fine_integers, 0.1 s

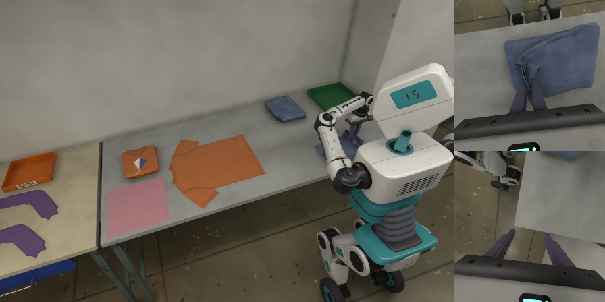R 351 -428 952, 0 0 -100, 100 7 0, 80. L 440 -108 853, 0 4 -100, -1 100 4, 14. Base. Camera -563 867 1936, 72 -17 -67, -29 -95 -8
35076,-42765,95234,-21362,-22997,-11,8011,43987,-10795,85348,-91,31371,556,1357,0,0,0

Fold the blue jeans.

35075,-42761,95237,-21361,-22997,-9,8011,43997,-11342,85608,-95,31361,-275,5357,10,0,0
